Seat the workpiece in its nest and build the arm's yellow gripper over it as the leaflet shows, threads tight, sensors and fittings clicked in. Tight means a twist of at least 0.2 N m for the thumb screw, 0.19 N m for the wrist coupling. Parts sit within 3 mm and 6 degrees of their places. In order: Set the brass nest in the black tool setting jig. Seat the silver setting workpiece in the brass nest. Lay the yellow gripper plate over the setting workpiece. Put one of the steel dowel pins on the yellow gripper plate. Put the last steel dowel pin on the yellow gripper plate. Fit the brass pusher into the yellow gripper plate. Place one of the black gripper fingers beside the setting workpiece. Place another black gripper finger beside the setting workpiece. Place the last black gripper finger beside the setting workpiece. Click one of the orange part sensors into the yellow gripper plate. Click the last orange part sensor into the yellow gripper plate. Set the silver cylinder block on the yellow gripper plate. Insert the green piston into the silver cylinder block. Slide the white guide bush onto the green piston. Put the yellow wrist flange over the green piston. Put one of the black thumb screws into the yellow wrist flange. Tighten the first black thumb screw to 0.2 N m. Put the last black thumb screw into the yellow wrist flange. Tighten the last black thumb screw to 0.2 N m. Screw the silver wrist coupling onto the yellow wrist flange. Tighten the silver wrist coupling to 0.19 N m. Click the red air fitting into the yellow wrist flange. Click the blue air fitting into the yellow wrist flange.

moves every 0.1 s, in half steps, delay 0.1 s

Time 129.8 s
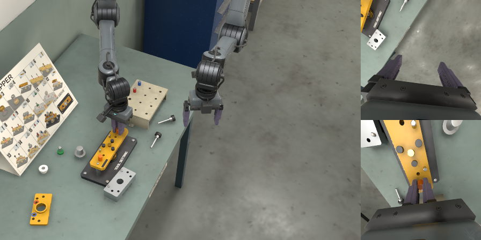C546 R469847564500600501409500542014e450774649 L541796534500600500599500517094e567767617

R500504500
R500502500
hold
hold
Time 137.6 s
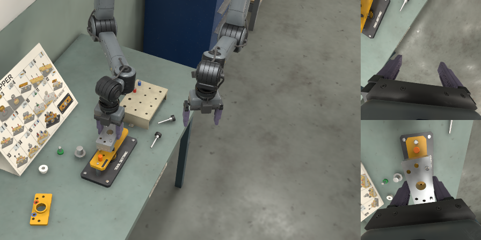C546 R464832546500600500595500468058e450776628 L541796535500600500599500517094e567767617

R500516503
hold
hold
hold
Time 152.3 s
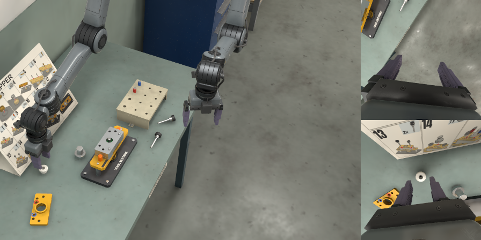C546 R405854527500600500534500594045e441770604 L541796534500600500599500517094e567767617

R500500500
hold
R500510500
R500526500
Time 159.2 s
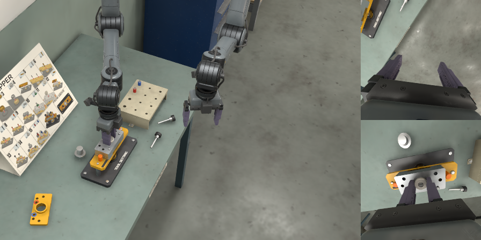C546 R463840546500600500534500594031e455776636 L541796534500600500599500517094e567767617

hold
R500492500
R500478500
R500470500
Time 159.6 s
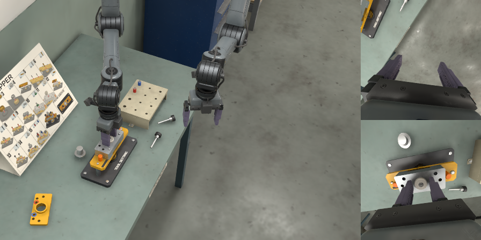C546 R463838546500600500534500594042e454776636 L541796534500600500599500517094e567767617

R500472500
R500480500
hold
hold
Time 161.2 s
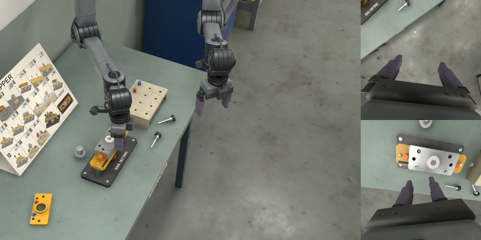C546 R475833535500600500496500600042e432776615 L552796554500600500585500553094e545767641

B490472552
B492478540
B495485527
B498493513
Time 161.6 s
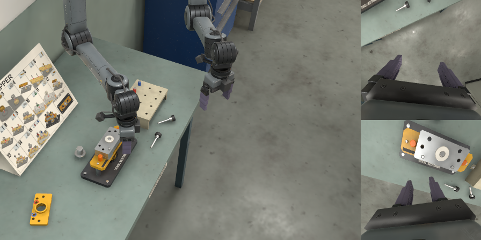C546 R480833533500600500483500598042e427776606 L554796562500600500577500564094e535767646

hold
hold
hold
hold
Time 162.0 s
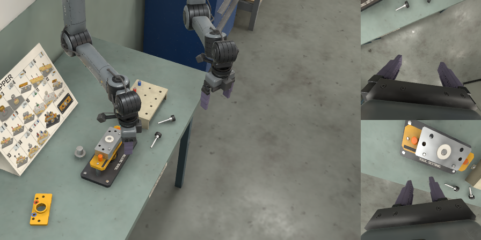C546 R481833533500600500482500598042e427776606 L554796562500600500577500564094e535767647

R487490490500510500534
R472482481500522500500
R448486463500538500500
R426498449500554500500
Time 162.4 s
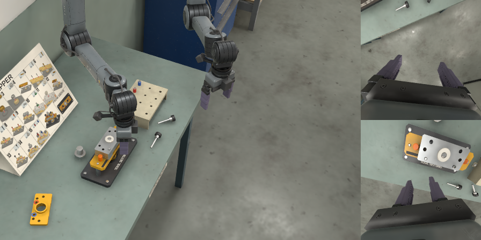C546 R474830528500600500499500600042e427776605 L554796562500600500577500564094e535767647

R412508441500562500500
R407514437500564500500
R407518434500564500500
R407522434499562502500
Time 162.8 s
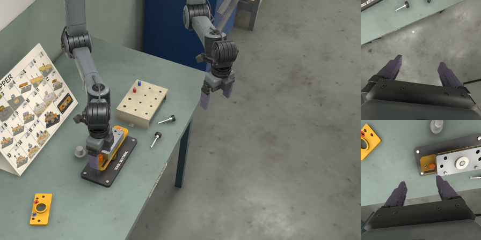C546 R454833514501600500546499589076e430776601 L554796562500600500577500564094e535767647

R407526434499560502500
R407530437499560502500
R408532435499562502500
R408534435499562502500
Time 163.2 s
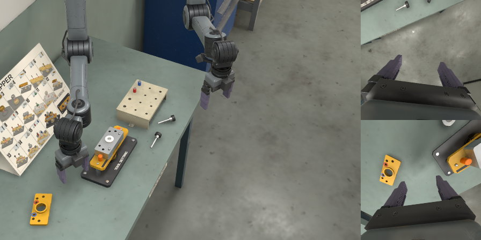C546 R433840500501600500582499557076e433775589 L554796562500600500577500564094e535767647

R413538439499558502500
R420542444499556502500
R434542455499550502500
R449538464499540502500
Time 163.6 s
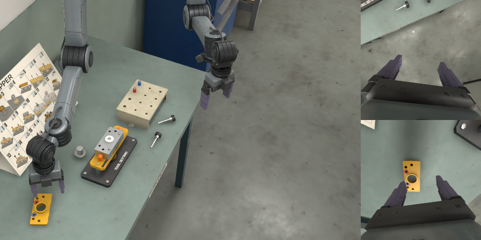C546 R416849488500600500598500518076e433769572 L554796562500600500577500564094e535767647

R470534477500524500500
R484526488
R495516496499502502500
hold
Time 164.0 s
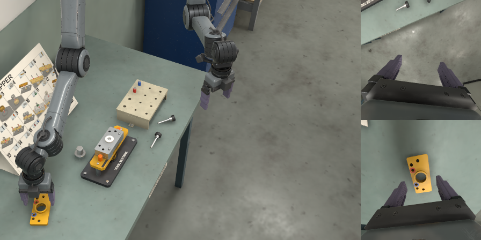C546 R412855485500600500600500507076e432766564 L554796562500600500577500564094e535767647

R500500500
hold
hold
hold
R500520500
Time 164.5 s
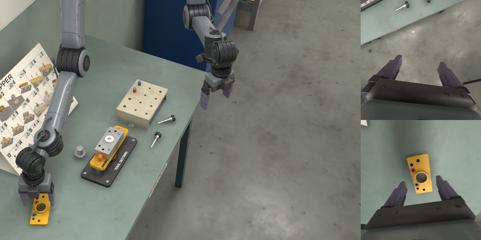C546 R412855485500600500600500507076e432766565 L554796562500600500577500564094e535767647

R500538500
R502536501
R503528500
R500522500
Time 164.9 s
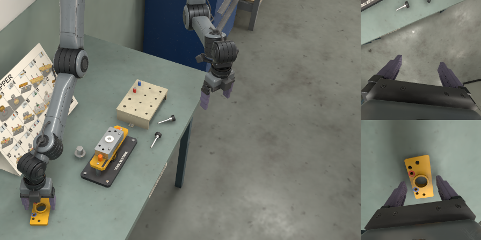C546 R412863485500600500600500507076e431764560 L554796562500600500577500564094e535767647

R500516500
R500512500
R500510500
R500506500
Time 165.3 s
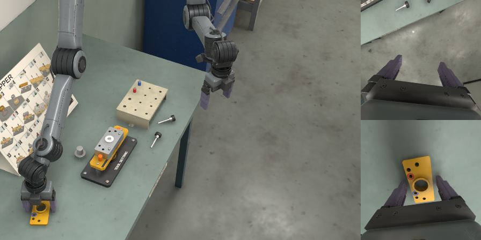C546 R412866485500600500600500507076e430762558 L554796562500600500577500564094e535767647

hold
hold
R500502500500500500460
R500500500500500500460
R500500500500500500460
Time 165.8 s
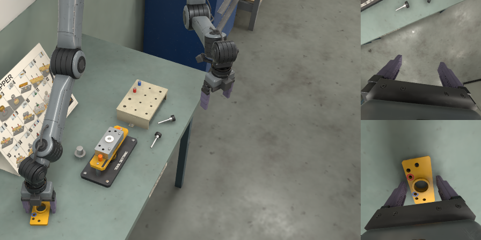C546 R412866485500600499600500507076e430762558 L554796562500600500577500564094e535767647

hold
R500500500500500500460
R500498500500500500460
R500498500500500500490
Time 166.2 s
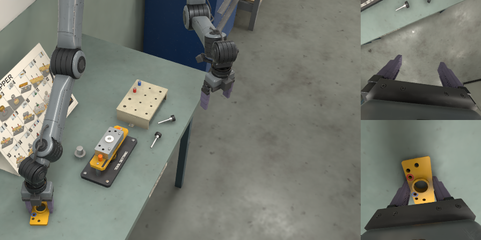C546 R412866485500600500600500507058e430762558 L554796562500600500577500564094e535767647

R500500500500500500490
R500500497500500500490
hold
hold
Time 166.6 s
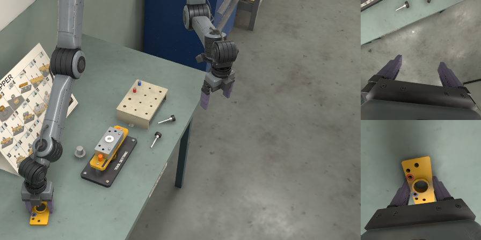C546 R412866485500600500600500507058e430762558 L554796562500600500577500564094e535767647

hold
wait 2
R499476502
R502450504500496500500e523522535
R514434518502478501500
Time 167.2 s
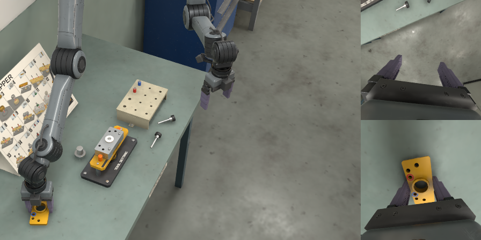C546 R412864485500600500600500507058e431763560 L554796562500600500577500564094e535767647

R527424531502456501500
R539428545500438500500
R546440552501428498500
R549450558501426498500
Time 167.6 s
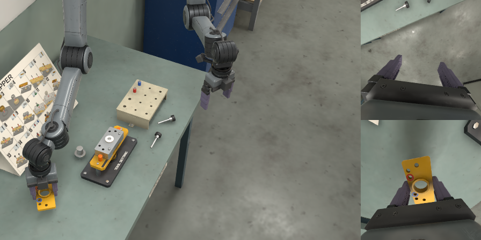C546 R418847493500600499590501543058e432773581 L554796562500600500577500564094e535767647

R551458559500424500500
R551464562500424500500
R551468562503424500500
R551472562503424500500
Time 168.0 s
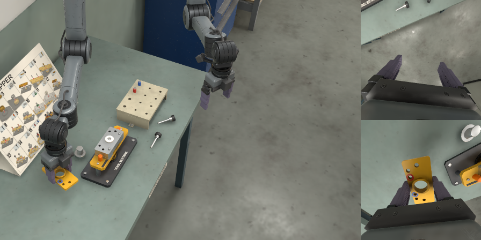C546 R430838506500600499552501585058e429776598 L554796562500600500577500564094e535767647

R551476562500424500500
R551480562500424500500
R551482562501426498500
R551482559501426498500
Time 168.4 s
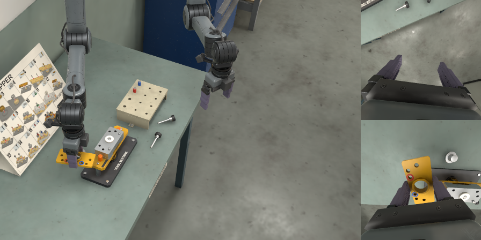C546 R441833520500600500496500600058e428776611 L554796562500600500577500564094e535767647

R551486559500426500500
R551490559500426500500
R549494558501426498500
R548498556501428498500
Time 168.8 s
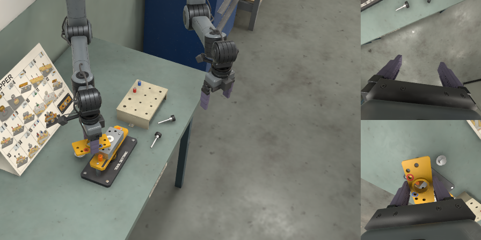C546 R452830533500600500441500581058e427774621 L554796562500600500577500564094e535767647

R543502553500430500500
R536506542500440500500
R527512531501452498500
R518520519501470498500
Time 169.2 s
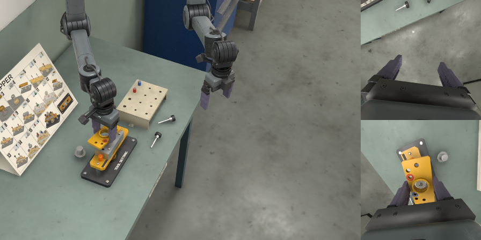C546 R461831544500600500410500543058e424773626 L554796562500600500577500564094e535767647

R508526509500488500500
R502518504
hold
hold
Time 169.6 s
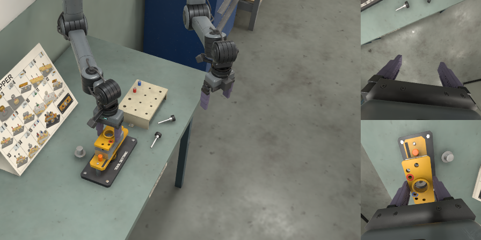C546 R463835546500600500406500534058e422773625 L554796562500600500577500564094e535767647

hold
hold
R500500497
R501502496
R501506498
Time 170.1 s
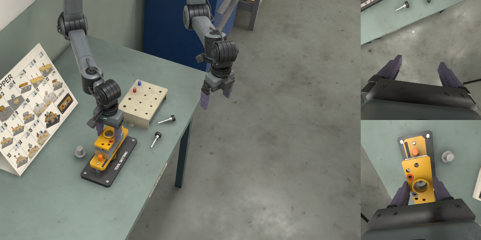C546 R463835546500600500406500534058e422773625 L554796562500600500577500564094e535767647

R500508500
R500508500
R500506500
R500506500
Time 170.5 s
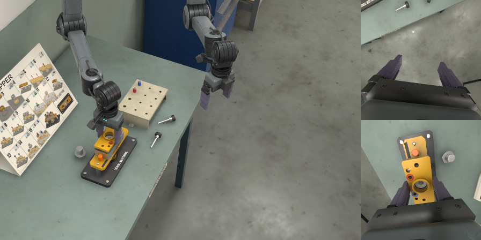C546 R463837546500600500406500534058e421773624 L554796562500600500577500564094e535767647

R500508500
R500508500
R498510499
hold
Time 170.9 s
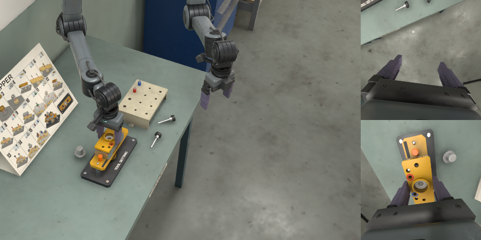C546 R463839546500600500406500534058e420773624 L554796562500600500577500564094e535767647

hold
R501502498500500500515
R501502498500500500510
hold
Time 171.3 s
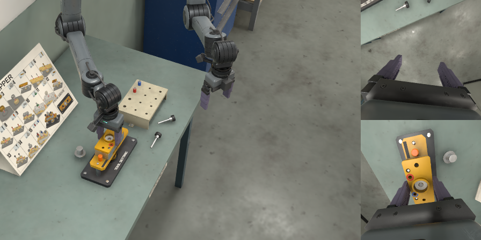C546 R463840546500600500406500534058e420773623 L554796562500600500577500564094e535767647

hold
hold
hold
R499498502
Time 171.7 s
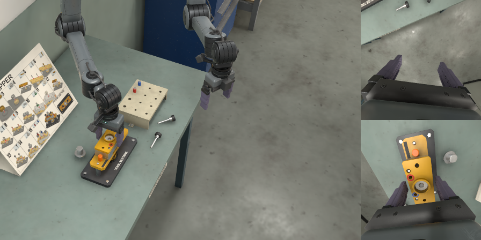C546 R463840546500600500406500534068e420774623 L554796562500600500577500564094e535767647

R499486502
R500472500
R501468498
R500474500
